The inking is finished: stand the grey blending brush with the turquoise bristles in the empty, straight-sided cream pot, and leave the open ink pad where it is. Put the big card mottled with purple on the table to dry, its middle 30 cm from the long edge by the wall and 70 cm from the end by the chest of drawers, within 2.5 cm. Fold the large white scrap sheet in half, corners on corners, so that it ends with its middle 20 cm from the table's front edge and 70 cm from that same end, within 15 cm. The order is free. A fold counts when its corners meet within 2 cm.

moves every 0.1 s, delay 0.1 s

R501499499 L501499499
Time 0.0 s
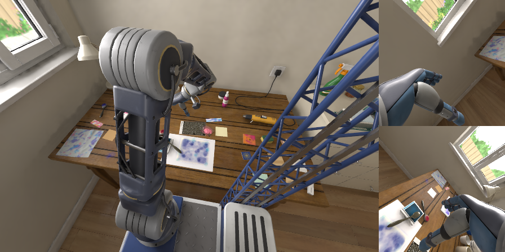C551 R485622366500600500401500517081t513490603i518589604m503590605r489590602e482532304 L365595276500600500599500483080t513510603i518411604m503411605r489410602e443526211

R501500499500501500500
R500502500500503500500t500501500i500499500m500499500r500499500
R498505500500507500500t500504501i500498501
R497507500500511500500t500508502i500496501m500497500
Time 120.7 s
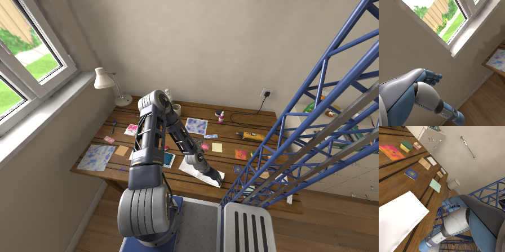C551 R535709327502600500592498461081t513489603i517589604m504590605r490590602e468598359 L368591278500600500599500483080t513510603i518411604m503411605r489410602e445522213

hold
hold
hold
hold
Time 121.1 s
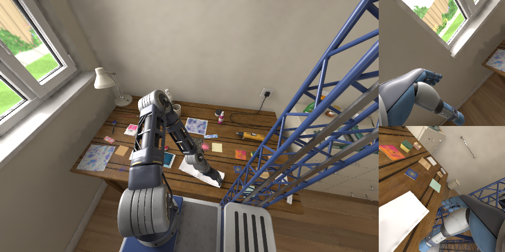C551 R535709327502600500592498461081t513489603i517589604m504590605r490590602e468598359 L368591278500600500599500483080t513510603i518411604m503411605r489410602e445522213

done
